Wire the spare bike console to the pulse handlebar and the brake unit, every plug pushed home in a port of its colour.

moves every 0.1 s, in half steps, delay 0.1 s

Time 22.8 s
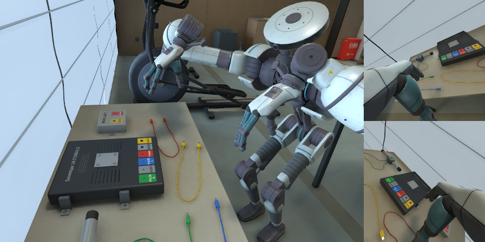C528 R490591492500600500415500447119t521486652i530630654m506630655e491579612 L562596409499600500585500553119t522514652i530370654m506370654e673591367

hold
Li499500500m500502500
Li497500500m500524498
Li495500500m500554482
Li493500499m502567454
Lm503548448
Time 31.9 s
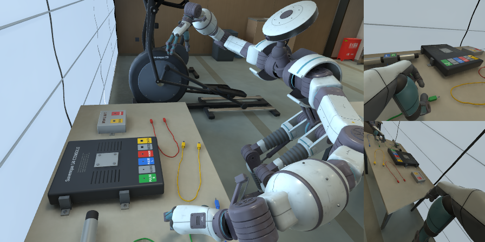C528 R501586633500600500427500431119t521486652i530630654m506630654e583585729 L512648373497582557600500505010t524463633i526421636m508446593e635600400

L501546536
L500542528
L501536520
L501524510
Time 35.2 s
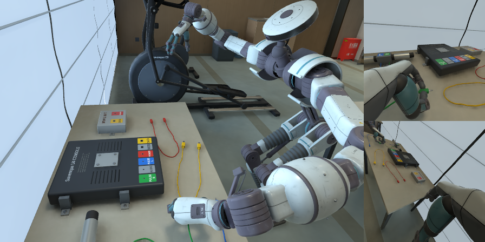C528 R501586633500600500427500431119t521486652i530630654m506630654e583584729 L512648380496582557600501506000t525457633i527430635m509444578e640599399

L491488509488502502500t501493497i501507496
L482478518477502503500t501492497i501508496
L473472525469504506500
L466464532459504509500t502491497i502509496
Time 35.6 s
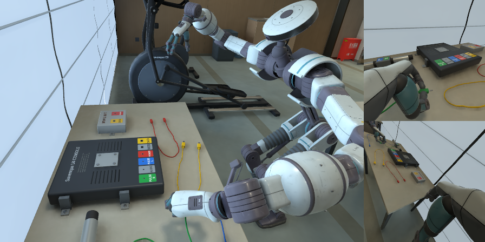C528 R501586633500600500427500431119t521486652i530630654m506630654e583584729 L508644382495589546600504504000t524457633i527430635m509444578e642597399

L463462536452506510500t501492497
L461464539450506510500
L459468539450506510500t501491496i501509495
L459474539450506512500t502492497i501508496e494482499
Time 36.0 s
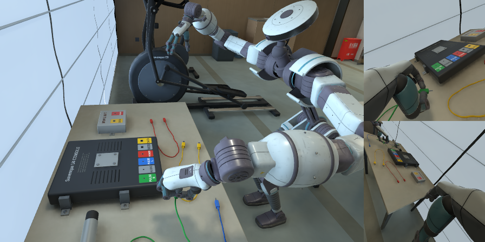C528 R502586633500600500427500431119t521486652i530630654m506630654e583584729 L502638387491598519600510499000t524457633i528430635m509444578e643594398

L459476537450506512500e492484501
L461476537450506512500t502490496i502510495e490484501
L461478539450506512500t502491496i502509495e482492502
L461482539450506510500t502490496i502511494e475496503
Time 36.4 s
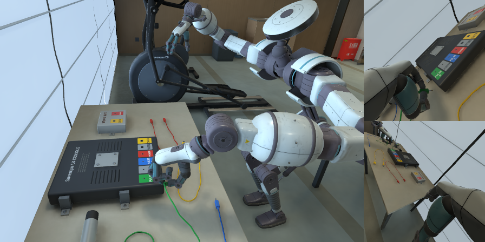C528 R502586633500600500427500431119t521486652i530630654m506630654e583584729 L493633393483597485598515490000t524457633i527430636m509444578e641591398

L459480537450506510500t502488495i502513493
L459482535450506512500t501491496i501509495
L461488535448506511500t502490496i502510495
L461492535448504511500t502488495i502512493
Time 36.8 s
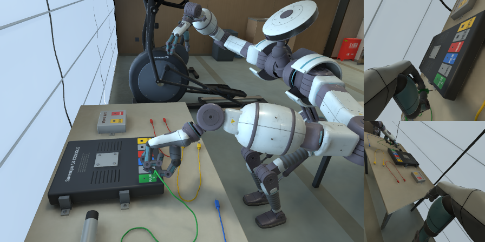C528 R501586633500600500427500431119t521486652i530630654m506630654e583584729 L484629400475583451596517480000t524457633i527430636m509444578e635591399

L459494535450504510500t502487494i502513492
L464498530455506508500t502485493i503515491
L468500526461506509500i503514491e469510508
L480502518471504506500t503485493i503515491e479506505
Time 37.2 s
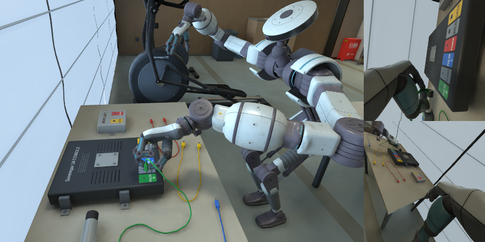C528 R501586633500600500427500431119t521486652i530630654m506630654e583584729 L476627405468562429594516471000t524457633i527430636m509444578e627593401

L486500514481502506500t502489495i502512493e485506504
L493500505t502493497i501508495m500499499e490502503
L496500501496500501500
hold
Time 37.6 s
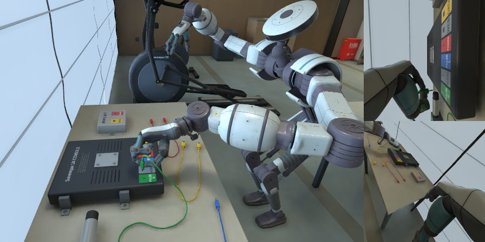C528 R501586633500600500427500431119t521486652i530630654m506630654e583585729 L474627407466555424594515469000t525457633i527430635m509444578e625594402

Lm500500501
hold
hold
L502506500499504494500
L504514501499508490500
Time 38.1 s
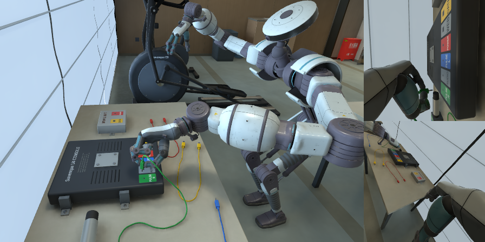C528 R501586633500600500427500431119t521486652i530630654m506630654e583585729 L474627407466555424594515469000t525457633i527430635m509444578e625594402

L504522501498512488500
L504526501498510488500
L502524500499506492500
L500518502
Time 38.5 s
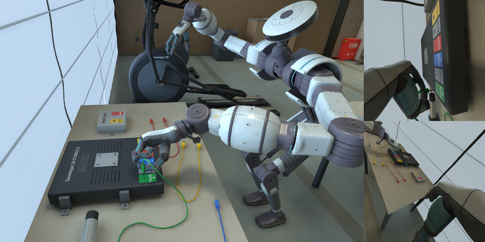C528 R501586633500600500427500431119t521486652i530630654m506630654e583585729 L475632407465557425592506462000t525457633i527430635m509444578e625593402

hold
hold
hold
hold
hold
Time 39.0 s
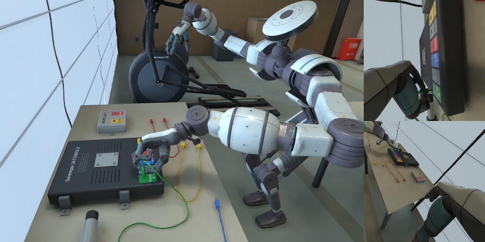C528 R501586633500600500427500431119t521486652i530630654m506630654e583585729 L475633408465557425592506462000t525457633i527430635m509444578e625594402

L500504500500502498500
L500508500
L500510500498502498500
L500510502
L500510502
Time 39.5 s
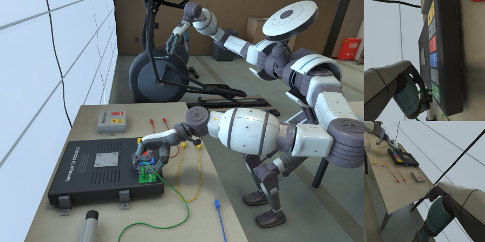C528 R501586633500600500427500431119t521486652i530630654m506630654e583585729 L475634408465557425592505461000t525457633i527430635m509444578e625594402

L500510500
hold
Lt501491497i502509495
Lt501490496i502511494
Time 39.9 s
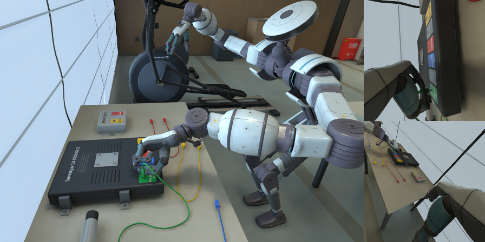C528 R502586633500600500427500431119t521486652i530630654m506630654e583585729 L474636408465557425592505461000t525457633i527430635m509444578e625594402

Lt502488495i503513493
Lt502486494i503514492
Lt502484492i503516490
Lt502483492i502518489
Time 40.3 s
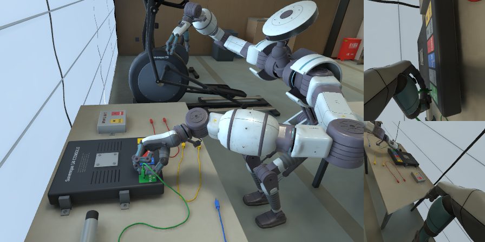C528 R501586633500600500427500431119t521486652i530630654m506630654e583585729 L474636408465557425592505461000t525456633i529430635m509444578e625595402

hold
hold
hold
hold
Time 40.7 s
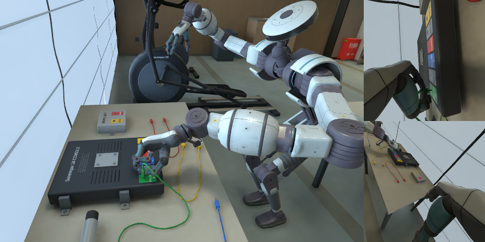C528 R501586633500600500427500431119t521486652i530630654m506630654e583585729 L475636408465557425592505461000t524456633i527430636m509444578e625595402

hold
L500506498t504479489i505521486
L501512496t504478488i505522485
L501520496
L501528496
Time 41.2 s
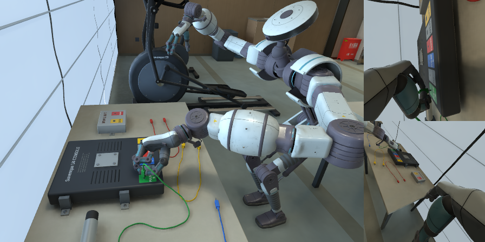C528 R502586633500600500427500431119t521486652i530630654m506630654e583585729 L475637408465557425592505461000t524456633i527429636m509444578e625595402

L499532496
L499534494
L501528496
L500516500500500498500
